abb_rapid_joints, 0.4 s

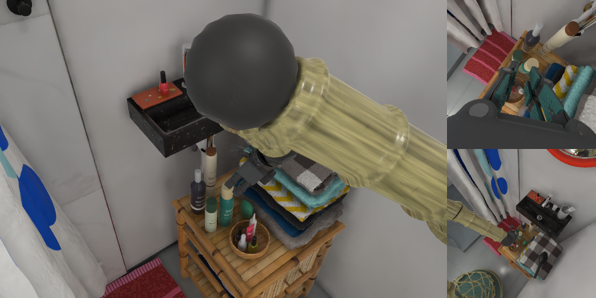R joints 123 -8 -44 135 -53 45 -115, 517 -512 799, 38 -19 -91, -44 -90 0, 23. Torso joints 567. Camera 500 157 1594, 7 -70 -71, -99 -13 4
MoveAbsJ [123.3,-8.3,-44.3,135.4,-52.6,44.8,-114.8], vmax, fine, tool0;
g_MoveTo 23.2;
Set_torso [566.9];

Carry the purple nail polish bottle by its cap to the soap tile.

MoveAbsJ [112.0,-9.2,-40.7,137.0,-38.9,53.2,-122.2], vmax, fine, tool0;
